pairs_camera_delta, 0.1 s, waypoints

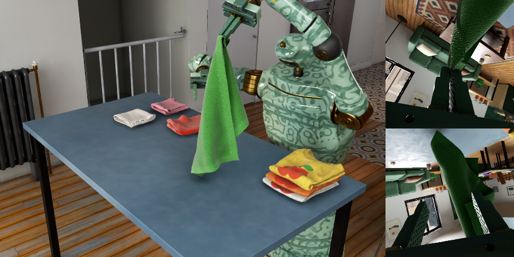R 46 -122 1619, 0 72 -70, 100 0 -1, 60. L 96 -284 1274, -56 78 -27, 80 44 -40, 4. Base. Camera 1553, 0 -92 -40

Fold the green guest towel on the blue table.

R: position x=+0 y=+0 z=+0 | L: position x=+0 y=+0 z=+0 rotation rx=-0.3 ry=+0.0 rz=-0.5 grip=-4 | base forward=+0 left=-1 turn_left=+0.0
